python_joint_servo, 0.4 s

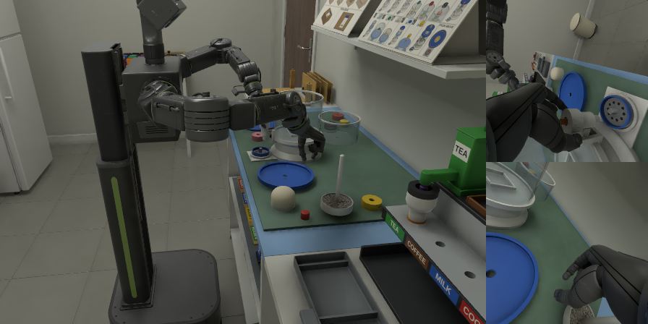R joints 119 69 -122 119 74 -49 38, 502 -257 130, 0 0 -100, 95 32 0, 9, tips 13 24 105, 13 55 105, 6 36 62, -8 34 55, -18 34 49. L joints 102 47 -101 129 84 -41 -26, 417 30 141, 46 -7 -89, 23 97 4, 25, tips 12 -15 104, 11 -66 105, 6 -38 52, -8 -36 47, -18 -35 43. Torso joints 639. Base. Camera 173 -1239 603, 12 89 -43, 99 -13 -1
right.servo_j([2.074, 1.212, -2.128, 2.083, 1.296, -0.864, 0.655])
right.gripper.move(0.009)
right.move_thumb(0.013, 0.024, 0.105)
right.move_index(0.013, 0.055, 0.105)
right.move_middle(0.006, 0.036, 0.062)
right.move_ring(-0.008, 0.034, 0.055)
right.move_little(-0.018, 0.034, 0.049)
left.servo_j([1.785, 0.821, -1.771, 2.260, 1.464, -0.717, -0.460])
left.gripper.move(0.025)
left.move_thumb(0.012, -0.015, 0.104)
left.move_index(0.011, -0.066, 0.105)
left.move_middle(0.006, -0.038, 0.052)
left.move_ring(-0.008, -0.036, 0.047)
left.move_little(-0.018, -0.035, 0.043)
torso.move(0.639)
base.move(0.000, 0.000, 0.000)

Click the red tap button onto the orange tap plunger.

right.servo_j([2.074, 1.213, -2.128, 2.082, 1.296, -0.863, 0.655])
right.move_thumb(0.013, 0.023, 0.105)
right.move_middle(0.006, 0.036, 0.063)
left.servo_j([1.813, 0.530, -1.755, 2.374, 0.887, -1.376, 0.909])
left.gripper.move(0.026)
left.move_thumb(0.013, -0.013, 0.104)
left.move_index(0.012, -0.065, 0.105)
left.move_middle(0.006, -0.038, 0.058)
left.move_ring(-0.008, -0.035, 0.050)
left.move_little(-0.018, -0.033, 0.045)
